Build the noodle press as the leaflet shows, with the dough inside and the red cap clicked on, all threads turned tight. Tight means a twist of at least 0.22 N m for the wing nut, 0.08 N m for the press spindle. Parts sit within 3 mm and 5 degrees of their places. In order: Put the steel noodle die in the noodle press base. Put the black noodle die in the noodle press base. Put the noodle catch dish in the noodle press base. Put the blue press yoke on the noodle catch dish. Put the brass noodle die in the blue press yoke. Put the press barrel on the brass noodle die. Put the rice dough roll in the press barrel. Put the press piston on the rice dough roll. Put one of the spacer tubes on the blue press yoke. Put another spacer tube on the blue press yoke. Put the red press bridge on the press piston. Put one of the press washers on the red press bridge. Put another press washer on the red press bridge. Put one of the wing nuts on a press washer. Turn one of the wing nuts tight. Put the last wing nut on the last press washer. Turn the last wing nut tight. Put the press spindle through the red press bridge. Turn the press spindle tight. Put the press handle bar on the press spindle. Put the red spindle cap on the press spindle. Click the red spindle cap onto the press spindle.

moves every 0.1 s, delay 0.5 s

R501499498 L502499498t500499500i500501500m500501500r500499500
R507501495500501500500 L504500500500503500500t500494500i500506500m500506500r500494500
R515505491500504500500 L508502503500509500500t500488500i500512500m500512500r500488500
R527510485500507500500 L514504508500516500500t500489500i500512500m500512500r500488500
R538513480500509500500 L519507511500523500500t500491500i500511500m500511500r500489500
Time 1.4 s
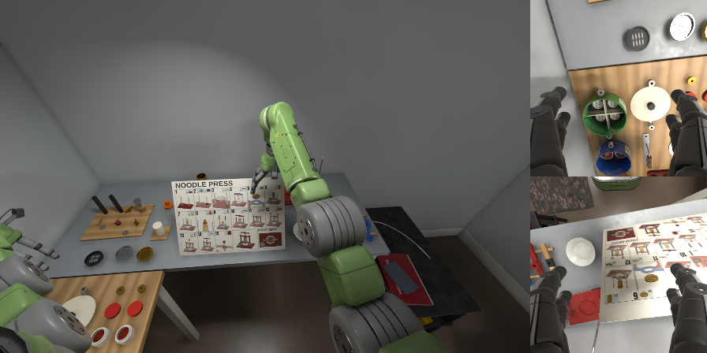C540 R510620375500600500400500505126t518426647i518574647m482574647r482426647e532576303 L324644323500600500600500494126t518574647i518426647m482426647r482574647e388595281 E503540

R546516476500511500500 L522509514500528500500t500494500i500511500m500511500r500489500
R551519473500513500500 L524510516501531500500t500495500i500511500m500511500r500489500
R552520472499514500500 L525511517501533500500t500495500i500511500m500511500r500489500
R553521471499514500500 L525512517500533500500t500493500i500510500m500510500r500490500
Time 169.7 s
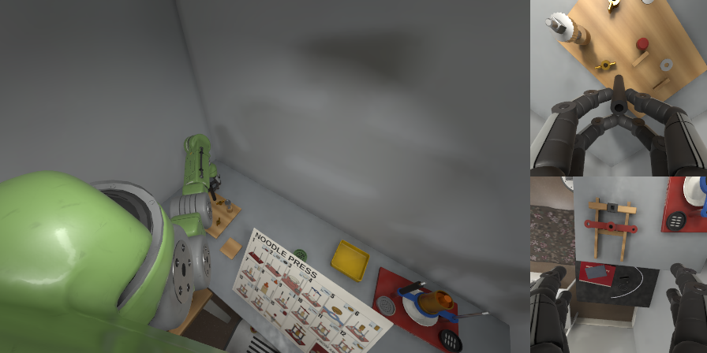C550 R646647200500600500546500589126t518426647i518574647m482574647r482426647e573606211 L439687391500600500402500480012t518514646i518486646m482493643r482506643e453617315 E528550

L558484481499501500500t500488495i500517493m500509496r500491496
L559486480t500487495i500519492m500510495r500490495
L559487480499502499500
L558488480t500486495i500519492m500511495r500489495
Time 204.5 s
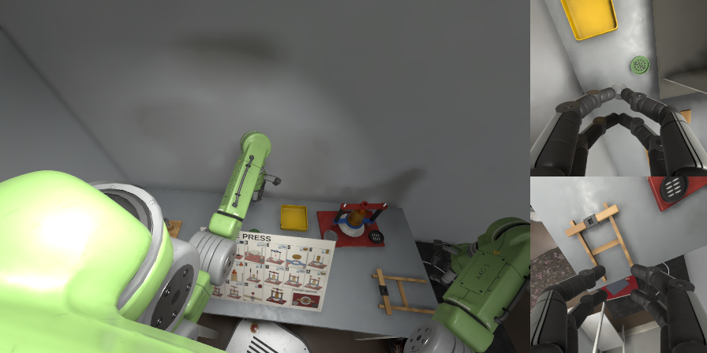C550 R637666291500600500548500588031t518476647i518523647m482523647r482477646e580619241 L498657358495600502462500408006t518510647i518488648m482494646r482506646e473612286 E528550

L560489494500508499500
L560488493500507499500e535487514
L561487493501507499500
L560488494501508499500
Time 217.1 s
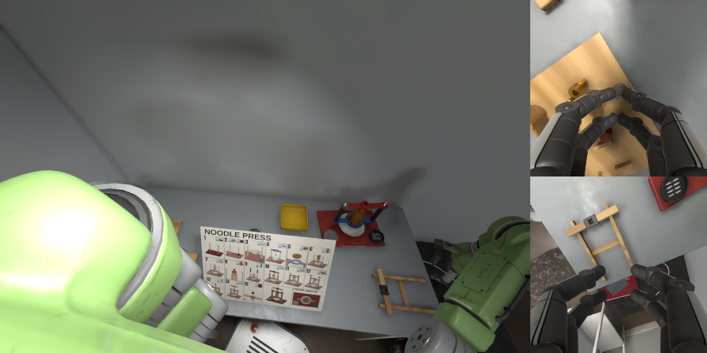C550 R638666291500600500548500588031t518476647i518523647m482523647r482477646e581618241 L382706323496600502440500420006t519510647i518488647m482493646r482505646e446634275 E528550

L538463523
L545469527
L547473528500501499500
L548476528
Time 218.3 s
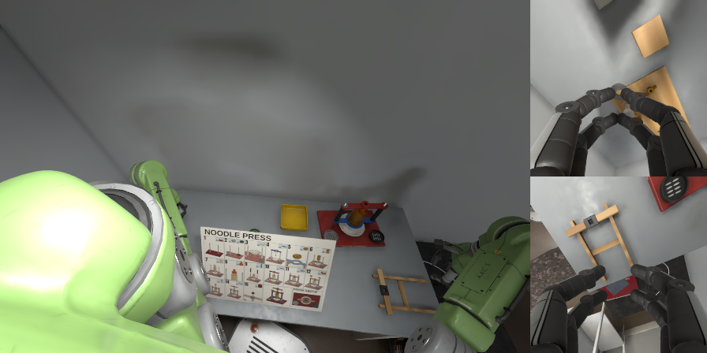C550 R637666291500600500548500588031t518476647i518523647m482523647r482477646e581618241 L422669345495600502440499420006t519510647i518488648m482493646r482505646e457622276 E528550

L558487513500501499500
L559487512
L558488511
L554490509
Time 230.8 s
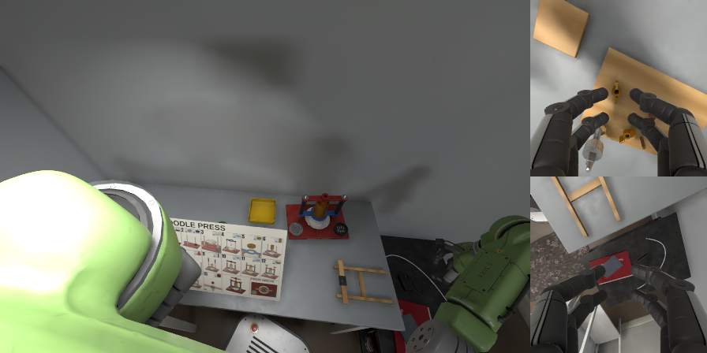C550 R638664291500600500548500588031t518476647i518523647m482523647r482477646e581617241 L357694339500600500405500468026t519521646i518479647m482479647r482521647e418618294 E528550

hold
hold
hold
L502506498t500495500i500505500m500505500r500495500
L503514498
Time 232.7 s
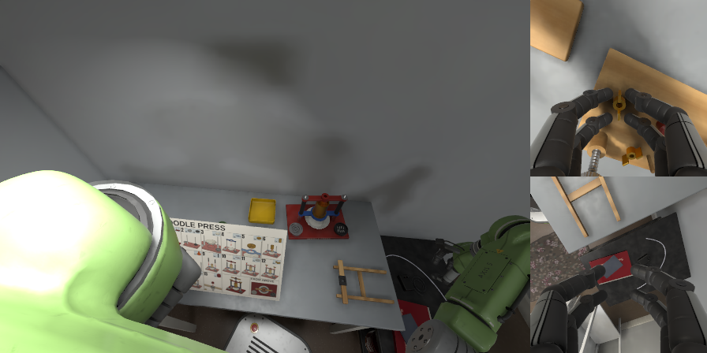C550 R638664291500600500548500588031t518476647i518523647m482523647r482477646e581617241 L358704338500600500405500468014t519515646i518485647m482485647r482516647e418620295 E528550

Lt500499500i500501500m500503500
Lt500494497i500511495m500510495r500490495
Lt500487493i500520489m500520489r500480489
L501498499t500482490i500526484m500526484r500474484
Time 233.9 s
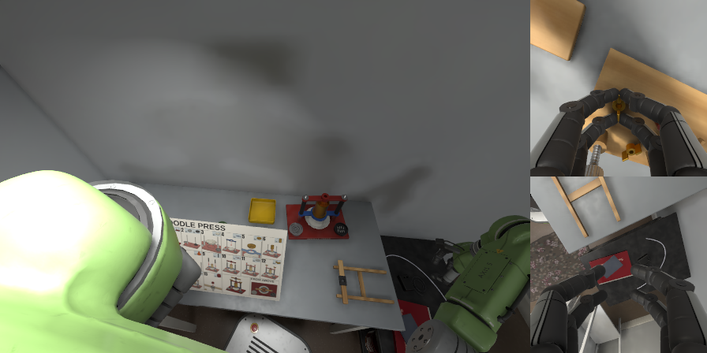C550 R638664291500600500548500588031t518476647i518523647m482523647r482477646e581617241 L358700338500600500405500468000t519508646i518493646m482493646r482507646e419620294 E528550

L545459510500492499500
L552467512499490499500
L557476514499489499500
L558481515500489499500
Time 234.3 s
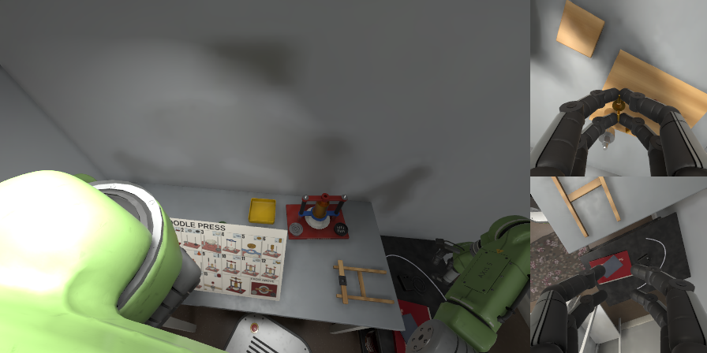C550 R638664291500600500548500588031t518476647i518523647m482523647r482477646e581617241 L364680340500600500407500465000t519508646i518493646m482493646r482507646e425618292 E528550

L559485514500489499500
L559486514500489498500
L560488514500489498500
L561489513500488499500
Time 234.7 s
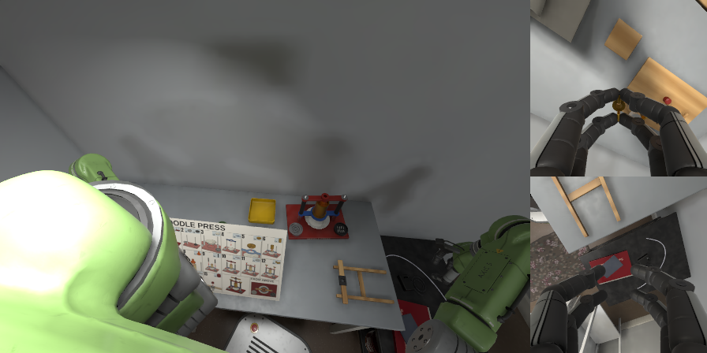C550 R637664291500600500548500588031t518476647i518523647m482523647r482477646e581617241 L384666345499600500412499452000t519508646i518493646m482493646r482507646e437615290 E528550

L562490512500488499500
L561491512500488499500e518496498
L562493512500489498500e516499501
L562494512500489498500e515501503
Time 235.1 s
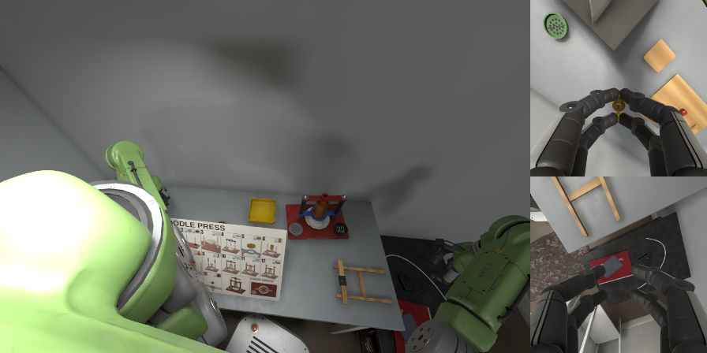C550 R637664291500600500548500588031t518476647i518523647m482523647r482477646e581617241 L408660352499600500421500439000t519508646i518493646m482493646r482507646e448612287 E528550

L562494511500488499500e515499505
Re501499501 L562496510499488499500e514501507
L562497510500489499500e515498508
L562497510500489499500e515495510
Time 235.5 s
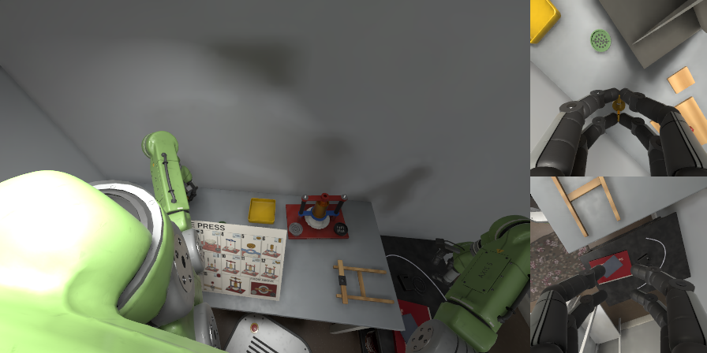C550 R637664291500600500548500588031t518476647i518523647m482523647r482477646e581617241 L434656357499600500432500427000t519508646i518493646m482493646r482507646e456610285 E528550

L562497509500489499500
L562496508500488498500
L562496507500488498500
L562495506500489499500
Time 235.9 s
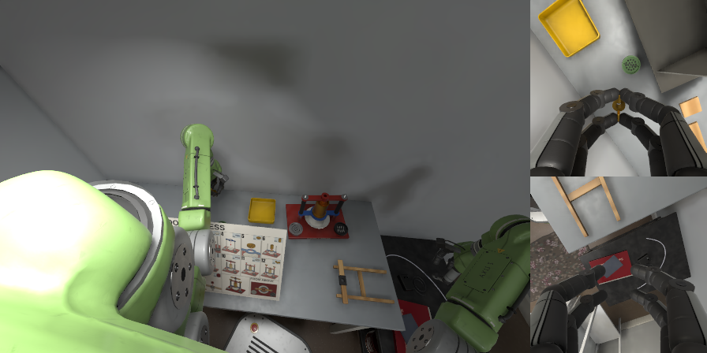C550 R637664291500600500548500588031t518476647i518523647m482523647r482477646e581617241 L459654362499600500445499416000t519508646i518493646m482493646r482507646e463610287 E528550

L562494504501489499500
L562493502501488499500
L562492500500488499500
L562492498500489499500e528488515
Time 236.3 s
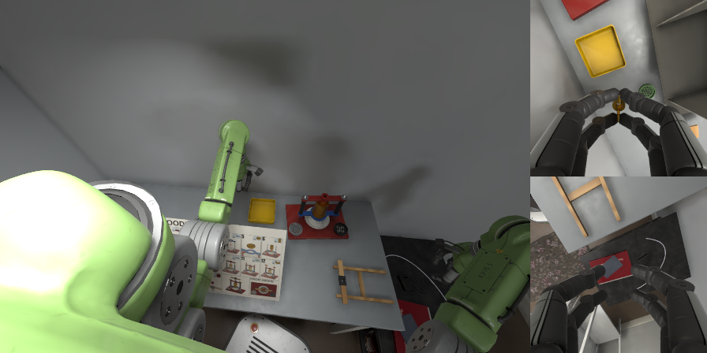C550 R637664291500600500548500588031t518476647i518523647m482523647r482477646e580617241 L485653365500600500460499408000t519507646i518493646m482493646r482507646e470606292 E528550

L562490496500489499500e530489514
L561489494500489499500
L560488492501489499500
L559488490501489499500e533485510
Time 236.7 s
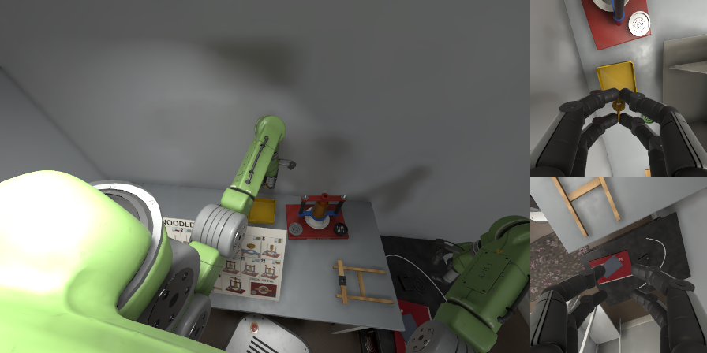C550 R637664291500600500548500588031t518476647i518523647m482523647r482477646e580617241 L511651367499600500476499403000t519507646i518493646m482493646r482507646e480601297 E528550

Re501500501 L559487489500488499500e535487510
L558486489500489499500
L558486488500489499500
L556488488501489499500
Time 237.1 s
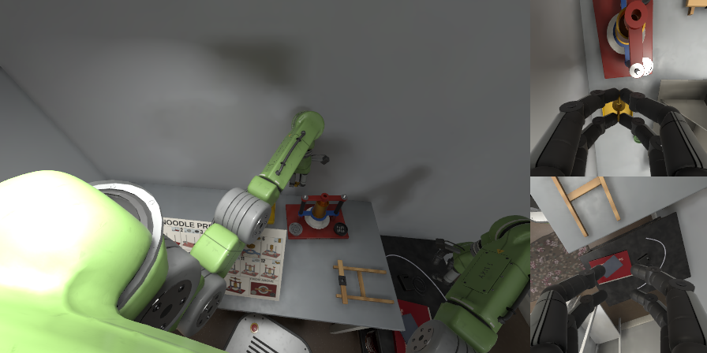C550 R637664291500600500548500588031t518476647i518523647m482523647r482477646e580617241 L537647365499600500491500400000t519507646i518493646m482493646r482507646e493595302 E528550

L546500490501491499500
L532513493501494499500
L515520497500497499500
L503519500
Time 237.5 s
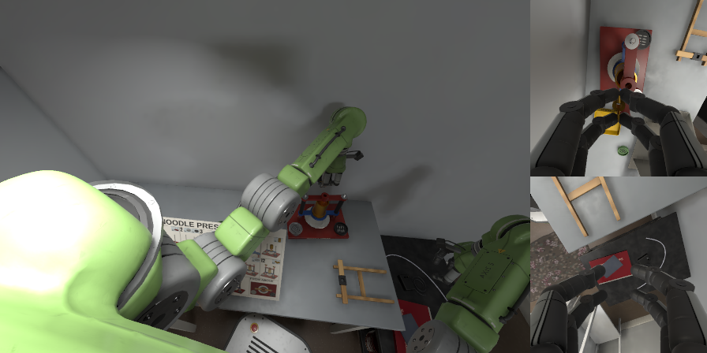C550 R637663291500600500548500588031t518476647i518523647m482523647r482477646e580616241 L562641360499600499508499400000t519507646i518493646m482493646r482507646e508586306 E528550

L497512501
hold
hold
hold
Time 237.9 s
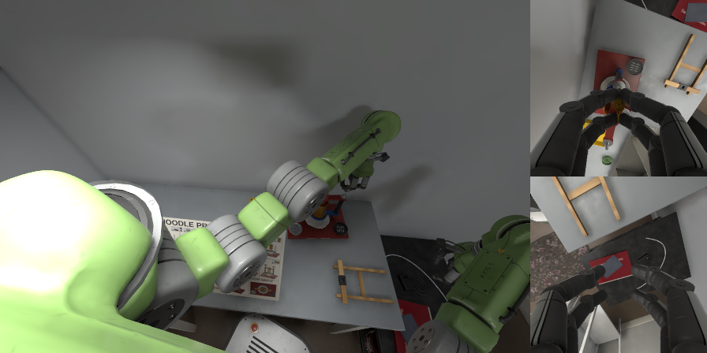C550 R637664291500600500548500588031t518476647i518523647m482523647r482477646e579616241 L577645357499600500518500402000t519507646i518493646m482493646r482507646e517582307 E528550

hold
hold
L497500499
L496500499
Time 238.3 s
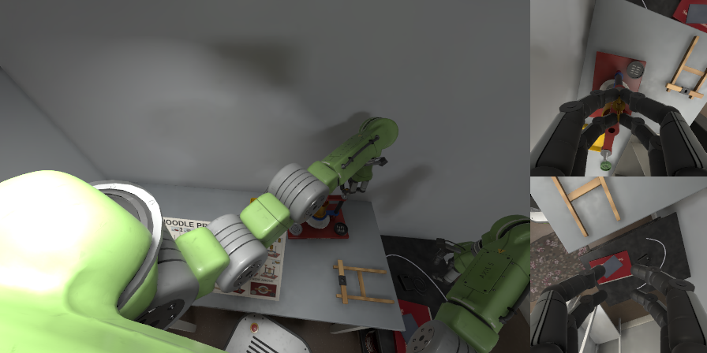C550 R637664291500600500548500588031t518476647i518523647m482523647r482477646e580616241 L577648358500600500518500402000t519507646i518493646m482493646r482507646e518584307 E528550

hold
hold
L498499499
hold
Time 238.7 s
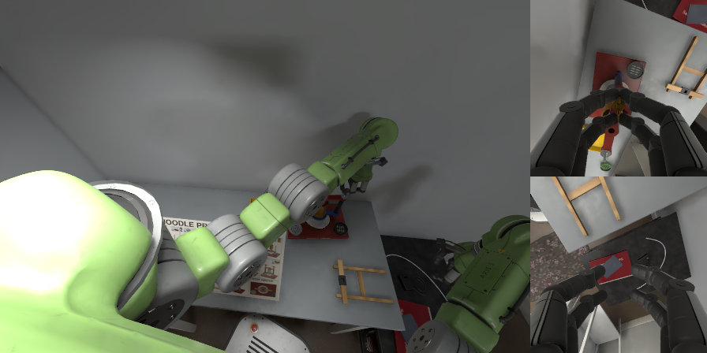C550 R637664291500600500548500588031t518476647i518523647m482523647r482477646e580616241 L577648358500600500518500402000t519507646i518493646m482493646r482507646e517584307 E528550

L498500499
L499502499
L499504499
Re501499501 L500505499e502506501
L499505499e502507501
Re501499501 L499505499e501507501
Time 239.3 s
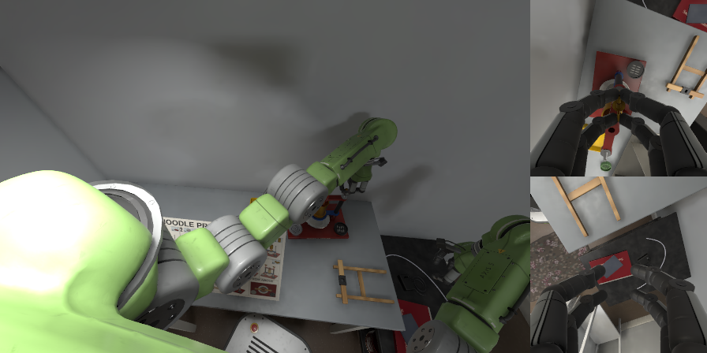C550 R637664291500600500548500588031t518476647i518523647m482523647r482477646e580616241 L576648358500600500518500402000t519507646i518493646m482493646r482507646e517584307 E528550

L498505499e501506501
L498505499
L498505499
L498505499
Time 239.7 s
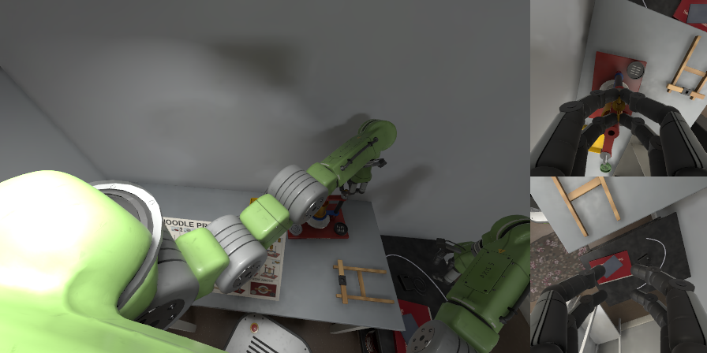C550 R637663291500600500548500588031t518476647i518523647m482523647r482477646e580616241 L577650357500600500518500402000t519507646i518493646m482493646r482507646e518586307 E528550

L498504499
L498502499
hold
hold
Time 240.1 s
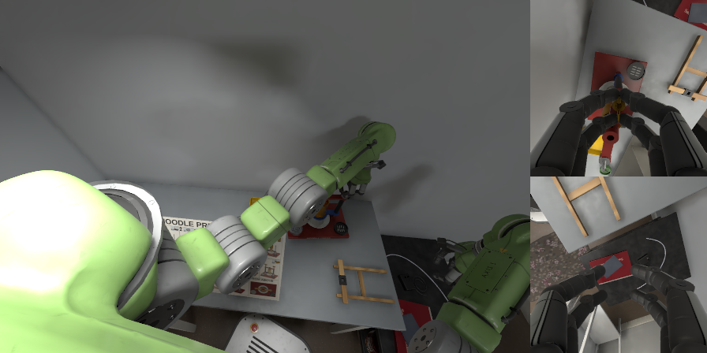C550 R637663291500600500548500588031t518476647i518523647m482523647r482477646e580615241 L577652357500600500518500402000t519507646i518493646m482493646r482507646e518588307 E528550

L498500499500523500500
L498500499500546500500
L498500499500556500500
L498500499500557500500
